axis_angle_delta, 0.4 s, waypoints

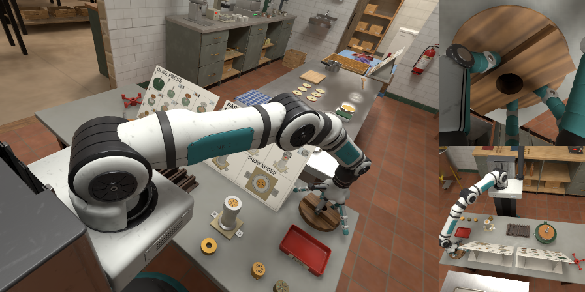R 655 -383 39, 0 0 -100, 96 -28 0, 54, tips 0 -36 146, 112 -37 130, 20 28 147, -20 28 146, -112 -36 130. Base. Camera -87 -278 739, 68 37 -63, 57 -81 14

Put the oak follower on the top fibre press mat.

position: 0.0 0.0 0.1; gripper: 3.4; thumb: 0.0 2.6 -1.2; index: -1.0 0.4 0.9; middle: -1.2 -2.0 -1.0; ring: 1.2 -1.9 -1.0; little: 0.9 0.3 0.8
base: 0.0 0.0 0.0
